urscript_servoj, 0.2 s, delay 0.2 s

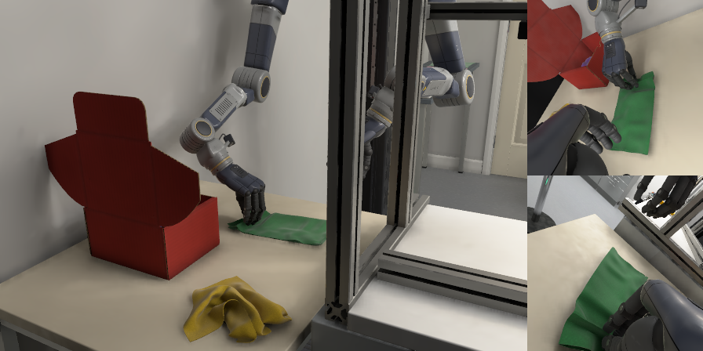R joints 7 27 -16 47 51 -78 -103, 459 -73 18, -1 9 -100, -11 99 9, 0, tips 15 36 125, 21 51 126, 3 51 127, -13 47 122, -27 49 110. L joints -51 -16 45 110 36 -70 -42, 365 136 131, 0 0 -100, -67 74 0, 40, tips 15 -19 124, 21 -74 125, 4 -74 126, -12 -75 122, -28 -76 109. Torso joints 742. Base. Camera 1452 559 549, -81 -49 -34, -51 86 -3
servoj([0.1273, 0.4659, -0.2788, 0.8122, 0.8914, -1.3611, -1.7977]) # right
rq_move(254) # right
set_thumb([0.015, 0.036, 0.125]) # right
set_index([0.021, 0.051, 0.126]) # right
set_middle([0.003, 0.051, 0.127]) # right
set_ring([-0.013, 0.047, 0.122]) # right
set_little([-0.027, 0.049, 0.110]) # right
servoj([-0.8824, -0.2794, 0.7906, 1.9114, 0.6228, -1.2136, -0.7385]) # left
rq_move(149) # left
set_thumb([0.015, -0.019, 0.124]) # left
set_index([0.021, -0.074, 0.125]) # left
set_middle([0.004, -0.074, 0.126]) # left
set_ring([-0.012, -0.075, 0.122]) # left
set_little([-0.028, -0.076, 0.109]) # left
set_torso([0.742])
set_base([0.000, 0.000, 0.0000])

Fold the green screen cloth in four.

servoj([0.1280, 0.4513, -0.2837, 0.8617, 0.8746, -1.3787, -1.7611]) # right
rq_move(255) # right
set_thumb([0.016, 0.050, 0.122]) # right
set_index([0.021, 0.043, 0.123]) # right
set_middle([0.004, 0.047, 0.125]) # right
set_ring([-0.012, 0.046, 0.122]) # right
servoj([-0.8818, -0.2822, 0.7890, 1.9139, 0.6237, -1.2126, -0.7371]) # left
set_thumb([0.015, -0.020, 0.124]) # left
set_middle([0.004, -0.074, 0.125]) # left
set_ring([-0.012, -0.074, 0.122]) # left
